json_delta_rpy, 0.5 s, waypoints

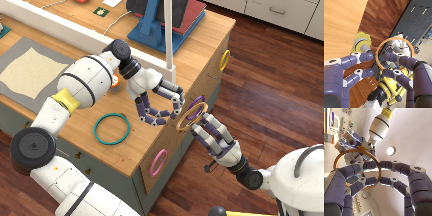R 548 284 1012, 40 68 61, -59 -32 74, 6, tips 29 -17 210, 29 15 211, -29 17 211, -29 -17 211. L 586 379 946, -38 -65 -66, 14 -75 65, 29, tips 29 27 211, 29 -27 210, -29 -27 210, -29 27 211. Camera -74 307 2016, 55 9 -83, 10 -99 -4

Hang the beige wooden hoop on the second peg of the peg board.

{"right": {"position": {"x": 9.8, "y": -32.8, "z": -104.0}, "rotation": {"roll": -9.6, "pitch": 13.7, "yaw": 5.0}, "grip": 0.00, "thumb": {"thumb_x": 0.2, "thumb_y": 6.5, "thumb_z": -3.8}, "index": {"index_x": 0.0, "index_y": -11.8, "index_z": -6.7}, "middle": {"middle_x": 0.0, "middle_y": -12.8, "middle_z": -6.3}, "ring": {"ring_x": 0.0, "ring_y": 13.9, "ring_z": -7.4}}, "left": {"position": {"x": -4.4, "y": 75.6, "z": 15.6}, "rotation": {"roll": 16.2, "pitch": -9.5, "yaw": -2.5}, "thumb": {"thumb_x": 0.0, "thumb_y": -0.1, "thumb_z": 0.0}, "index": {"index_x": 0.0, "index_y": -0.8, "index_z": -0.2}, "middle": {"middle_x": 0.0, "middle_y": 0.0, "middle_z": -0.1}, "ring": {"ring_x": 0.0, "ring_y": 0.7, "ring_z": -0.5}}}
